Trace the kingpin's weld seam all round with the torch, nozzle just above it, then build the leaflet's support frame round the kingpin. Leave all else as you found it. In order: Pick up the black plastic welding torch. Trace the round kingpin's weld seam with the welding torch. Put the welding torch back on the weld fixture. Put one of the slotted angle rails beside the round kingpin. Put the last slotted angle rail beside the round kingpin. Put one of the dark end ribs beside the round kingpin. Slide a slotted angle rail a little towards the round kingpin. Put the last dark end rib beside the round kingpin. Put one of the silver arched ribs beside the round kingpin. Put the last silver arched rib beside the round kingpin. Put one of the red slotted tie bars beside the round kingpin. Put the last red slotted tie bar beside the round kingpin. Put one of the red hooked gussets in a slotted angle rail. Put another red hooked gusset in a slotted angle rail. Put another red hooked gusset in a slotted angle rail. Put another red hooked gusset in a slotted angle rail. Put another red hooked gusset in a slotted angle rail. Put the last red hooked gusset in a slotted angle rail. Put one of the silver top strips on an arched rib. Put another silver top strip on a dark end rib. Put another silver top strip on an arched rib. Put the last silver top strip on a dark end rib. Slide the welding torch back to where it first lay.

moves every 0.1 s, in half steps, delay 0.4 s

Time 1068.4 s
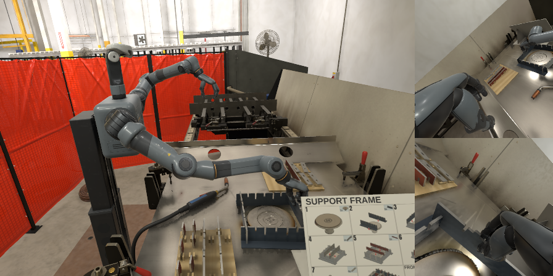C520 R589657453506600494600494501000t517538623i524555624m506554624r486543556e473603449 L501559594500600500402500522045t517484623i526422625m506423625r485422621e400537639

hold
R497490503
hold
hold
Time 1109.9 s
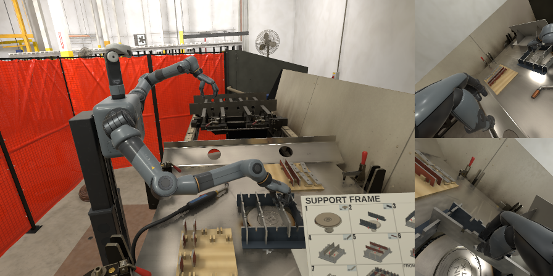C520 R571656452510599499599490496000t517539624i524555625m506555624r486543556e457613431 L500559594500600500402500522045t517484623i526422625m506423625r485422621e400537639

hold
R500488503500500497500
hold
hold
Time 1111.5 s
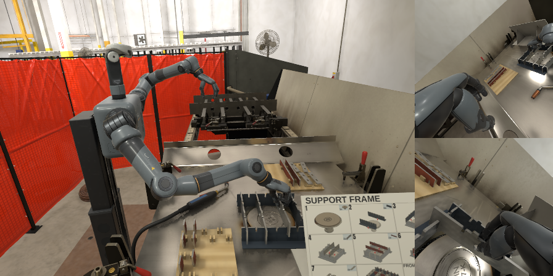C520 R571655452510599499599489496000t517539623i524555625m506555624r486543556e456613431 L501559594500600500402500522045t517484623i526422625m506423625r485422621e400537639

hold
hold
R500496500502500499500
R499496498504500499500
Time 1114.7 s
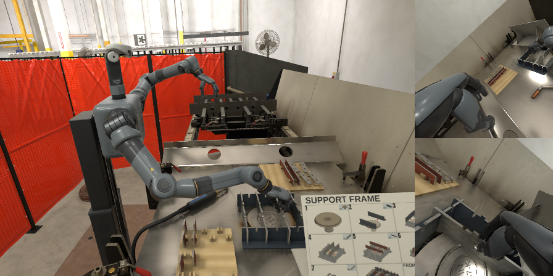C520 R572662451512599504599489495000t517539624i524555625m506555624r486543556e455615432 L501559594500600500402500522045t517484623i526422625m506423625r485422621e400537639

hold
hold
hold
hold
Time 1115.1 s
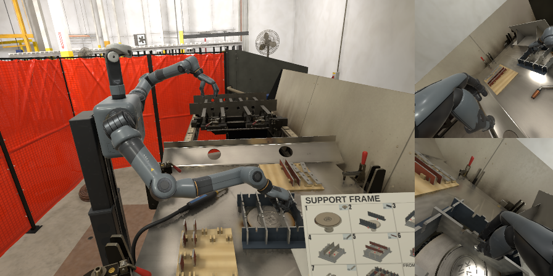C520 R572662451512599504599489496000t517539624i524555625m506555624r486543556e455615432 L501559594500600500402500522045t517484623i526422625m506423625r485422621e400537639

hold
hold
hold
hold
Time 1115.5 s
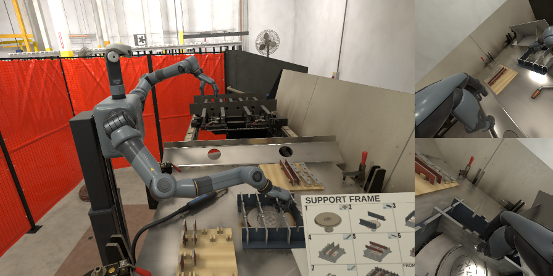C520 R572662451512599504599489496000t517539624i524555625m506555624r486543556e455615432 L501559594500600500402500522045t517484623i526422625m506423625r485422621e400537639

hold
hold
hold
hold
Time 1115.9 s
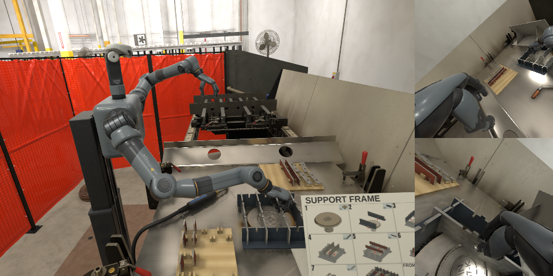C520 R572662451512599504599489496000t517539624i524555625m506555624r486543556e455615432 L501559594500600500402500522045t517484623i526422625m506423625r485422621e400537639

hold
hold
hold
Ri499482492m500489494
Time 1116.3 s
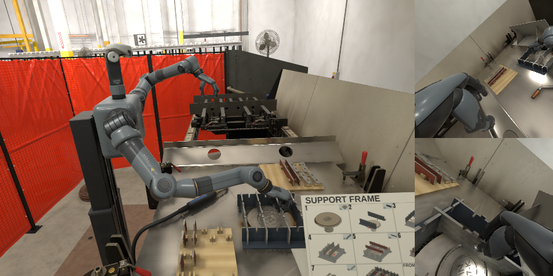C520 R572662451512599504599489496000t517539624i524555625m506555624r486543556e455615432 L501559594500600500402500522045t517484623i526422625m506423625r485422621e400537639

hold
hold
hold
R497498503t504523490i499486494m500492496
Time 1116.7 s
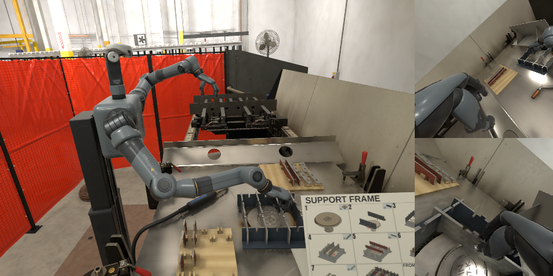C520 R572662451512599504599489496000t517539624i524555625m506555624r486543556e455615432 L501559594500600500402500522045t517484623i526422625m506423625r485422621e400537639

Rt501508498i500495499m500497499
Rt500499500i500501500m500501500
Rt500499500i500501500m500501500
R498500501t500499499i500502499m500502499
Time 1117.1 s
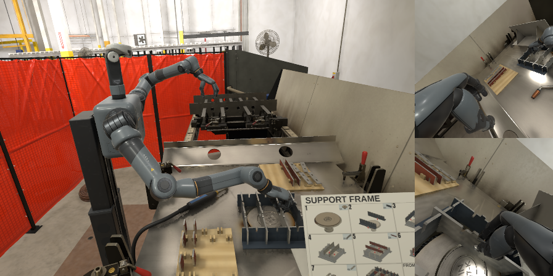C520 R572662451512599504599489496000t517539624i524555625m506555624r486543556e455615432 L501559594500600500402500522045t517484623i526422625m506423625r485422621e400537639

Rt501498500i500502500m500502500
Rt501495500i501506500m500505500r500499502
Ri500505500r500499505
Rt500497500i500503500m500502500r500499505
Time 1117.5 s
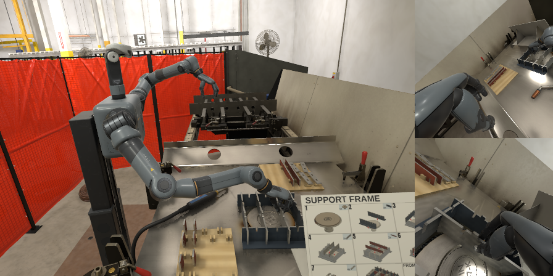C520 R572661452512599504599488496004t516536624i524557625m506557625r486543556e455615432 L501559594500600500402500522045t517484623i526422625m506423625r485422621e400537639

Rr500499505
R500498500i500499500r500499505
R500484500r500499504
R500464500r500499503
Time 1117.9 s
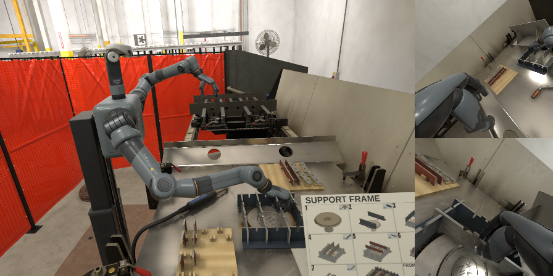C520 R572661452512599504599488496012t517533624i525562625m506561625r487542558e455615432 L501559594500600500402500522045t517484623i526422625m506423625r485422621e400537639

R499444498e505484481
R499432496500502503500
R505426488500510503500
R510428481500518506500
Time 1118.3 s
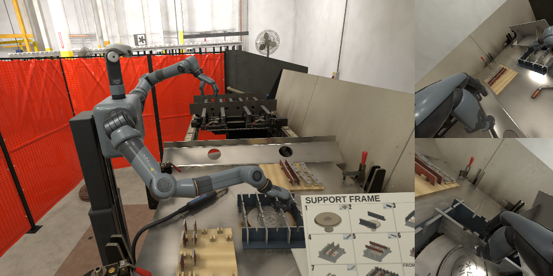C520 R572660452512599504599488496013t517532624i525562625m506561624r487541565e455614432 L501559594500600500402500522045t517484623i526422625m506423625r485422621e400537639

R518424475499526508500
R521420469501534510500
R523420465501536510500
R523424465499536511500
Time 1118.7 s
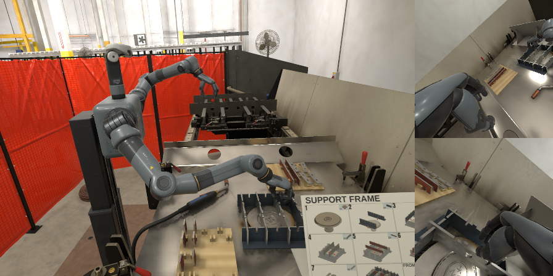C520 R572647451511599504599489493013t517532624i525561625m506561624r487540566e457611429 L501559594500600500402500522045t517484623i526422625m506423625r485422621e400537639

R518432469498530510500
R515442474498526507500
R512458480500520506500
R510470487498514504500
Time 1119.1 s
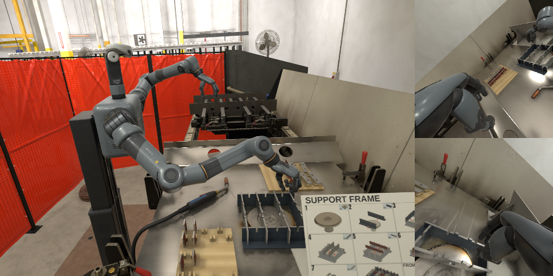C520 R576630444505600503595496470013t517532624i525561625m506561624r487540566e465604431 L501559594500600500402500522045t517484623i526422625m506423625r485422621e400537639

R505484493
hold
R499500498500500500500
hold
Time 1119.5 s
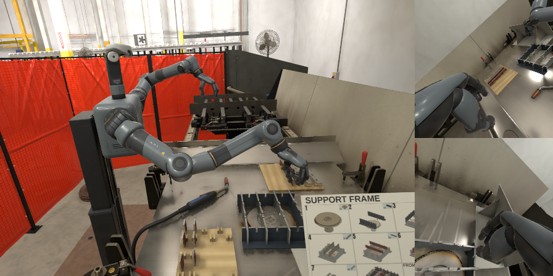C520 R579618439499600502588502452013t517532624i525561625m506561624r487540566e473596435 L501559594500600500402500522045t517484623i526422625m506423625r485422621e400537639

hold
hold
R500502500
R502502499
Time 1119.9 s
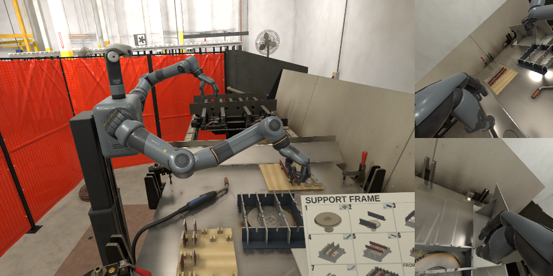C520 R580616438498600501586502450013t517532624i525561625m506561624r487540566e475594436 L501559594500600500402500522045t517484623i526422625m506423625r485422621e400537639

hold
R500500500
hold
hold
B504500502
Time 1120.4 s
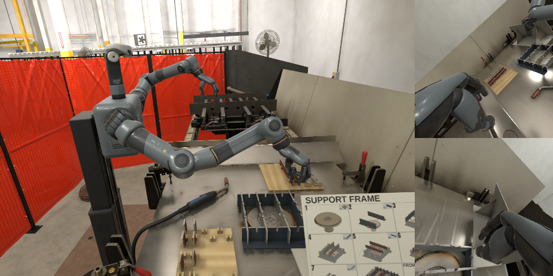C520 R580617438498600501586502450013t517532624i525561625m506561624r487540566e475594436 L501559594500600500402500522045t517484623i526422625m506423625r485422621e400537639

B515500508
B529500516
B541501522
R516510507 L518508509 B547501524
B547501523
B540501518
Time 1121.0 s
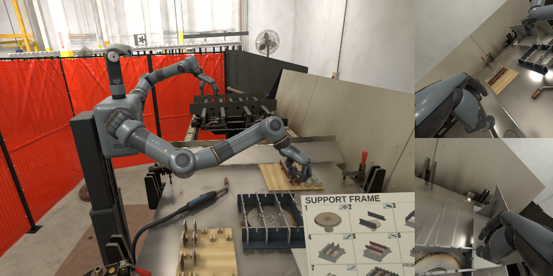C520 R582616439499600502587502450013t517532624i525561625m506561624r487540566e478594437 L501558595500600500402500521045t517484623i526422625m506423625r485422621e401537640

R489492496 B528500513
R484490493 L484492493 B512500506
B502500509
B499500523
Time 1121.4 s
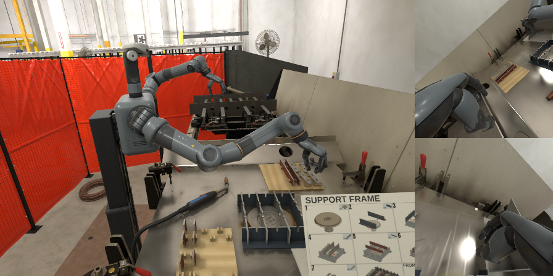C520 R607618458498600501590502457013t517532624i525561625m506561624r487540566e501594448 L515559608500600500401500514045t517484623i526422625m506423625r485422621e409537644

R485490497 L478492495 B499500542
B499500558
R510504518 B500500567
R513510515 L516512516 B500500572
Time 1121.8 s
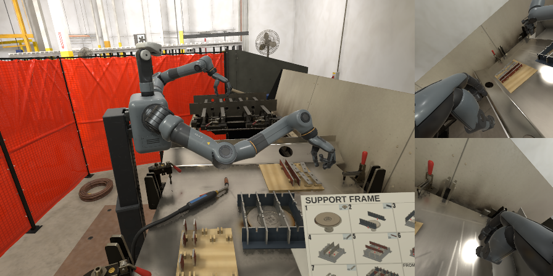C520 R617618466497600501591503459013t517532624i525561625m506561624r487540566e509595452 L522560614499600499401499511045t517484623i526422625m506423625r485422621e412536646

B500500570
B500501566
B500501556
B500501543
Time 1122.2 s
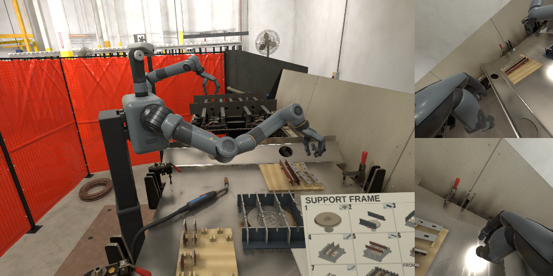C520 R619616496498600502596502473013t517532624i525561625m506561624r487540566e519594468 L502558627500600500400500496045t517484623i526422625m506423625r485422621e394537645

B500501527
R509506498 L511502501 B500501512
R509506495 L513502497
R504502492
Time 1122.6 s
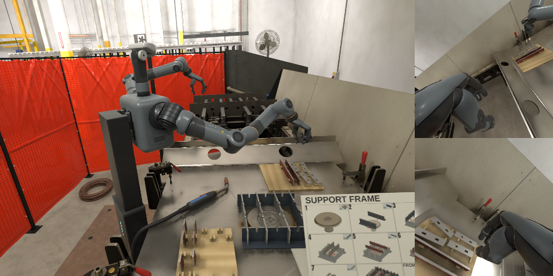C520 R620617538498600501600502493013t517532624i525561625m506561624r487540566e527594490 L480559644500600500403500477045t517484623i526422625m506423625r485422621e370537639

hold
hold
hold
hold
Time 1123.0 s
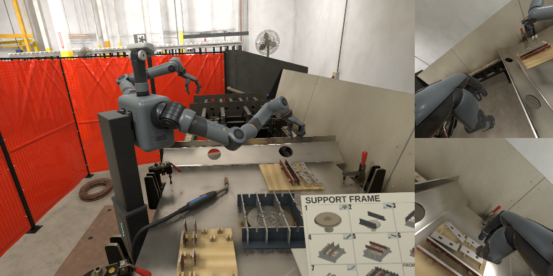C520 R620617549498600500600502498013t517532624i525561625m506561624r487540566e528594496 L474559647500600499404500472045t517484623i526422625m506423625r485422621e364537637

hold
hold
hold
R499500498 B500500500
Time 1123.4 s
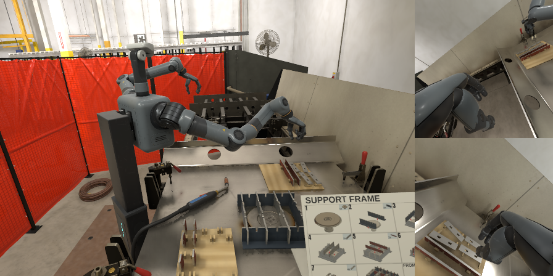C520 R619616547498600501600502498013t517532624i525561625m506561624r487540566e528594495 L474559646500600500404500472045t517484623i526422625m506423625r485422621e364537637

R497508500e500510500 L497510500e500510500
R498526501e500526500 L498526501e500526500
R501542502e500540500 L501542502e499538498
R503550500e500546500 L503550500e499544498
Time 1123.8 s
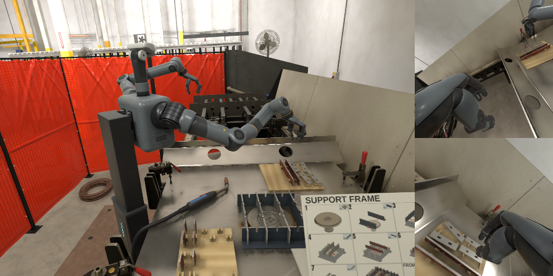C520 R620617548498600501600502498013t517532624i525561625m506561624r487540566e528594495 L475559646500600500404500472045t517484623i526422625m506423625r485422621e364537637

R502550499e499548498 L502550499e498546501
R499546498e500544500 L499544498e500546500
R498530501e501538502 L499530498e504542502
L499514498
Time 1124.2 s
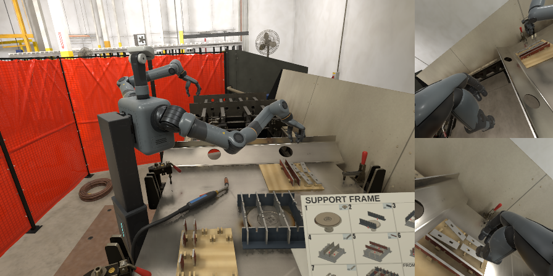C520 R619622548498600501600502498013t517532624i525561625m506561624r487540566e528599495 L474564646500600500404500472045t517484623i526422625m506423625r485422621e364541637

L500502500
hold
hold
R499502498
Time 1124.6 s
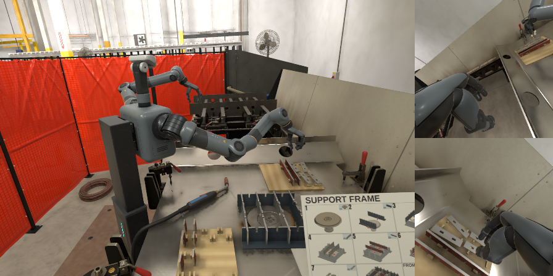C520 R620632548498600501600502498013t517532624i525561625m506561624r487540566e528608495 L474573646500600500404500472045t517484623i526422625m506423625r485422621e364551637

R499504498
R500512503
R501524504500502500500
R500540506
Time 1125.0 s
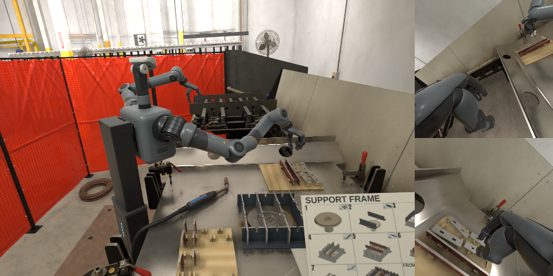C520 R620632548498600501600502498013t517532624i525561625m506561624r487540566e528609496 L474574646500600500404500472045t517484623i526422625m506423625r485422621e364552637

R500552506500502500500
R500564506500502500500
R501568504
R501566504502502499500
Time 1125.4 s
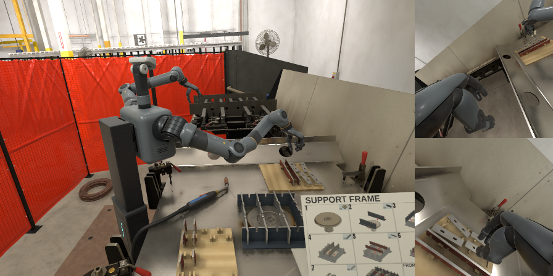C520 R620634548498600500600502497013t517532624i525561625m506561624r487540566e527610496 L474574646500600500404500472045t517484623i526422625m506423625r485422621e364552637

R500554503
R498542501500500500500
R498530501
R500516500
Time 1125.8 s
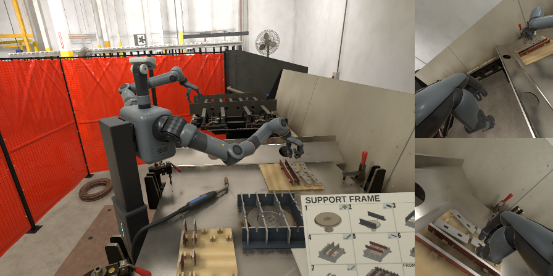C520 R620647549497600500600503496013t517532624i525561625m506561624r487540566e525613497 L474574646500600500404500472045t517484623i526422625m506423625r485422621e364552637

hold
hold
hold
hold
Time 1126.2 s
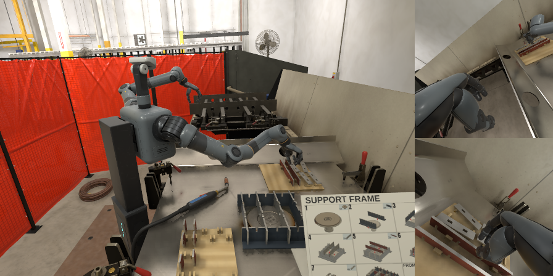C520 R619657550497600501600503495013t517532624i525561625m506561624r487540566e523616498 L474574646500600500404500472045t517484623i526422625m506423625r485422621e364552637

R500514497
R500530497
R499540498
R500536500
R500534500
R498528501
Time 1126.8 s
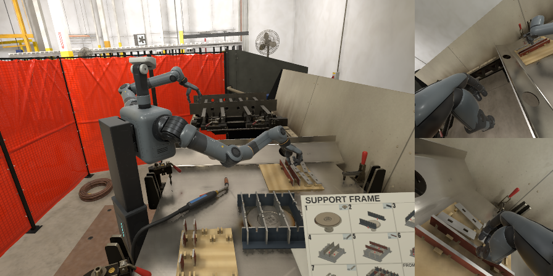C520 R620658549498600501600502495013t517532624i525561625m506561624r487540566e523616498 L474574646500600500404500472045t517484623i526422625m506423625r485422621e364552637

R498516501
R500506500
hold
hold
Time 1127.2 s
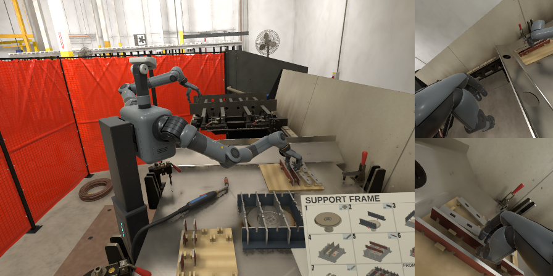C520 R620666549498600501600503495013t517532624i525561625m506561624r487540566e522618499 L474574646500600500404500472045t517484623i526422625m506423625r485422621e364552637

hold
Rt500505500i499494500m500495500
hold
Rt500505500i499493499m500495500
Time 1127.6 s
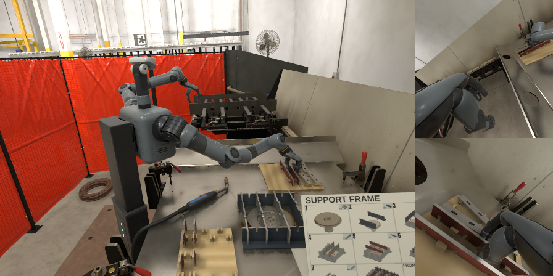C520 R620669549498600501600502495013t517532624i525561625m506561624r487540566e522618500 L474574646500600500404500472045t517484623i526422625m506423625r485422621e364552637

Rt500505500i500496499m500499500
Rt500504499i500496499m500498499
Rt501515494i499491497m500493497r500500498
Rt503525489i499485494m500488494r500500497
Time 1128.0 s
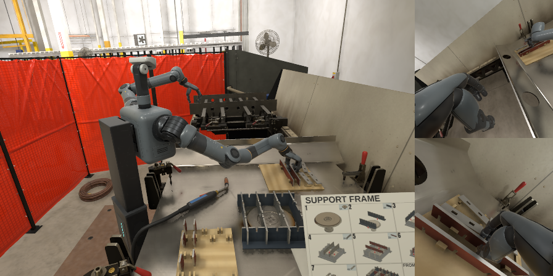C520 R620669549498600501600502495006t517535624i524558625m506558625r487540566e522618499 L474574646500600500404500472045t517484623i526422625m506423625r485422621e364552637

Rt504528487i499484493m500487493
Rt504528487i499483493m500486493r500500497
Rm500487493r500500497
R499490498
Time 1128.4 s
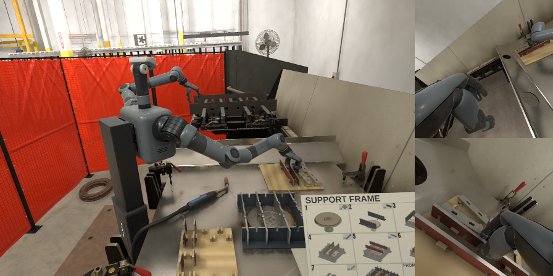C520 R620669549498600501600502495002t517537624i524556625m506556624r487540566e522618499 L474574646500600500404500472045t517484623i526422625m506423625r485422621e364552637

R499476498r500500497
R500456500
R498436501
R497422500r500501498
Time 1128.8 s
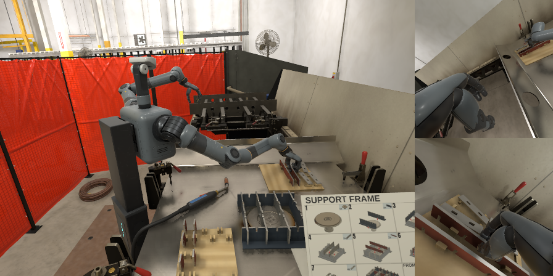C520 R620669549498600501600502495000t517538623i524555625m506555624r487540562e522618499 L475574646500600500404500472045t517484623i526422625m506423625r485422621e364552637

R497416500
R496420495e515480487
R491426486r500501499
R484444474500492500500
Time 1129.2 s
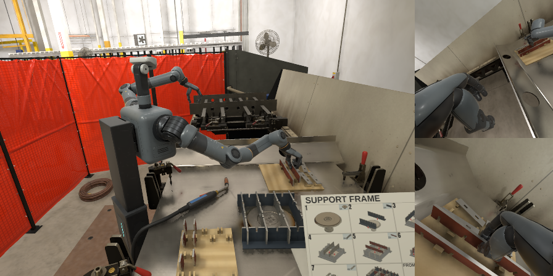C520 R620662549498600501600502495000t517538623i524555625m506555624r487540559e523617498 L475574646500600500404500472045t517484623i526422625m506423625r485422621e364552637

R474468459500478500500
R463490447501468502500
R457498437503464500500
R455502431503464500500
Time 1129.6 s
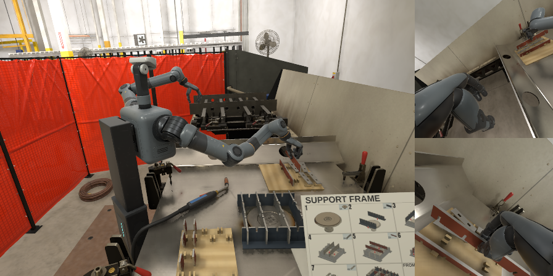C520 R619645548498600501600502495000t517538623i524555625m506555624r487541557e525614495 L475574647500600500404500472045t517484623i526422625m506423625r485422621e364552637

R454502429502464499500
R452500431502462499500
R452500431502462499500
R452500431503464500500
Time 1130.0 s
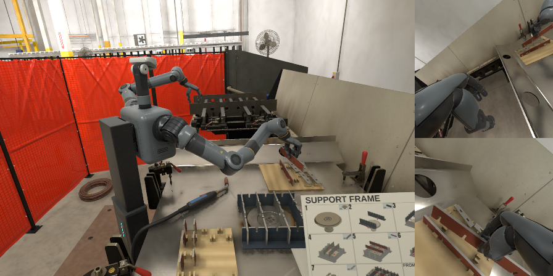C520 R612641538499600501599501516000t517538623i524555625m506555624r487542557e522619480 L475574646500600500404500472045t517484623i526422625m506423625r485422621e364552637

R454500429501464502500
R454500429502464499500
R455500431502464499500
R454500429503464500500
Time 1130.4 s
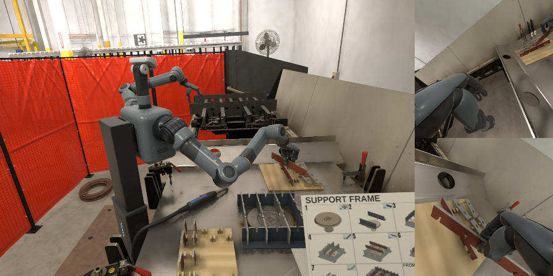C520 R602642523500600501591499542000t517538623i524555625m506555624r487542557e513623462 L475574646500600500404500472045t517484623i526422625m506423625r485422621e364552637

R452500431503464500500
R453500432502462499500
R455500431502462499500
R454500429502464499500
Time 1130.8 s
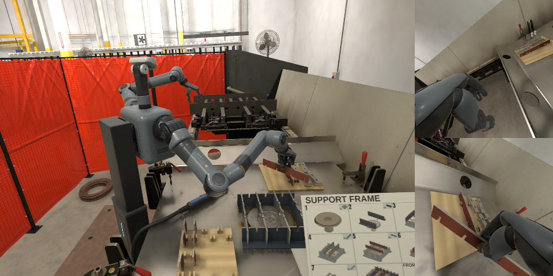C520 R593642509501600502576498564000t517538623i524555625m506555624r487542557e503623447 L475574646500600500404500472045t517484623i526422625m506423625r485422621e364552637

R453502432501464502500
R452500431501464502500
R453500432503464500500
R453502432502464499500
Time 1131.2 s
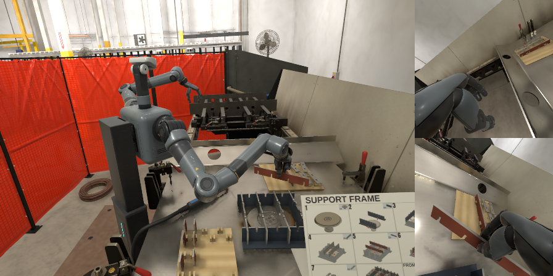C520 R583642495502600503556497583000t517538623i524555625m506555624r487542557e493621438 L475574646500600500404500472045t517484623i526422625m506423625r485422621e364552637

R455502431502464499500
R460500440503468500500t505527487i499483492r500501499
R470500455501472502500
R480506470500480500500 L498500501
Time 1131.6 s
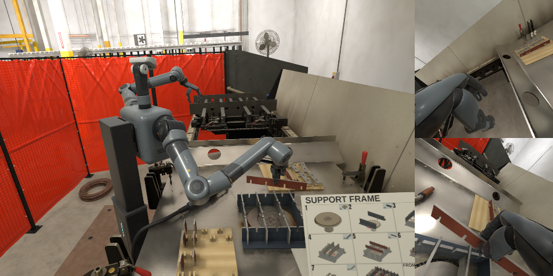C520 R573643480502600504532496595000t517538623i524555625m506555624r487542557e486620432 L475574646500600500404500472045t517484623i526422625m506423625r485422621e364552637

R486518480
R490520488
R495510494
hold
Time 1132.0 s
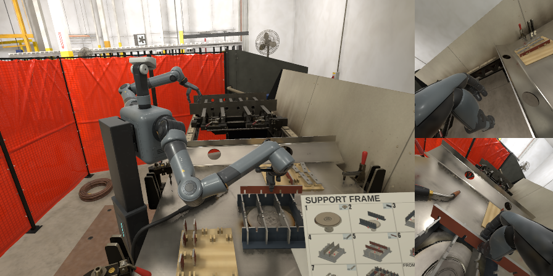C520 R565643468502600505508495600000t517539623i524555625m506555624r486543556e482619429 L475574646500600500404500472045t517484623i526422625m506423625r485422621e364552637

hold
hold
hold
hold
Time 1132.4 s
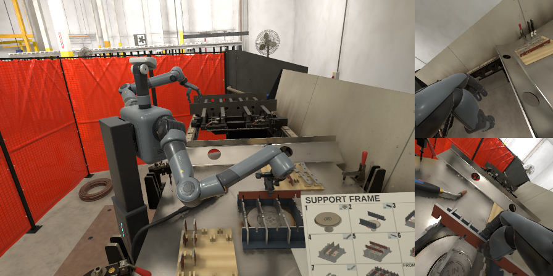C520 R563647465502600505504495600000t517539623i524555625m506555624r486543556e480619429 L475574646500600500404500472045t517484623i526422625m506423625r485422621e364552637

R497494500
hold
R498496501
hold
hold
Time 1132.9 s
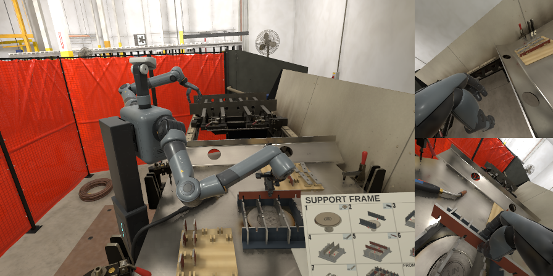C520 R563647465501600505504495600000t517539623i524555625m506555624r486543556e480619429 L475574646500600500404500472045t517484623i526422625m506423625r485422621e364552637

R501508507498498501500
R500520513497496503500
R502522512
R501518507
R498518504500498500500
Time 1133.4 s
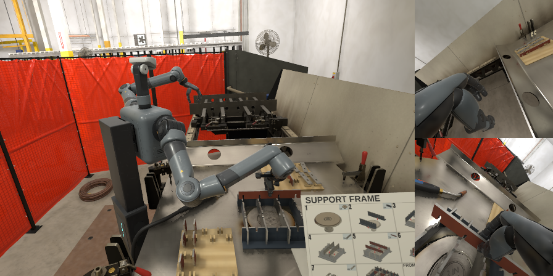C520 R563647465501600505504495600000t517539623i524555625m506555624r486543556e480619429 L475574646500600500404500472045t517484623i526422625m506423625r485422621e364552637

R498514501
R498506501500500500500
R498500501
hold
